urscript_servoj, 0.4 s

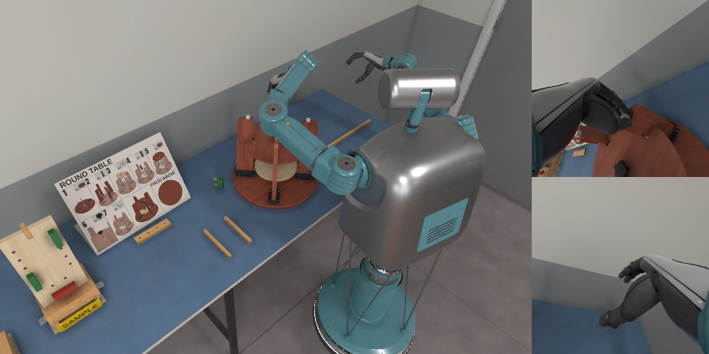R joints 57 35 -15 111 46 -69 40, 619 -200 379, 43 51 -74, 88 -5 47, 81, tips 15 -2 124, 21 95 126, 4 94 125. L joints 107 21 -79 78 56 -104 84, 629 153 333, 0 0 -100, -82 -57 0, 9, tips 15 -34 124, 22 -57 125, 4 -58 124. Torso joints 256. Base. Camera -557 837 1216, 63 -34 -70, -45 -89 2
servoj([0.9920, 0.6126, -0.2636, 1.9397, 0.8075, -1.2104, 0.7052]) # right
rq_move(39) # right
set_thumb([0.015, -0.002, 0.124]) # right
set_index([0.021, 0.095, 0.126]) # right
set_middle([0.004, 0.094, 0.125]) # right
servoj([1.8669, 0.3606, -1.3789, 1.3662, 0.9707, -1.8098, 1.4647]) # left
rq_move(232) # left
set_thumb([0.015, -0.034, 0.124]) # left
set_index([0.022, -0.057, 0.125]) # left
set_middle([0.004, -0.058, 0.124]) # left
set_torso([0.256])
set_base([0.000, 0.000, 0.0000])

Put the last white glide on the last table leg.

rq_move(40) # right
set_middle([0.004, 0.095, 0.125]) # right
rq_move(225) # left
set_thumb([0.015, -0.032, 0.124]) # left
set_index([0.022, -0.059, 0.126]) # left
set_middle([0.004, -0.060, 0.124]) # left
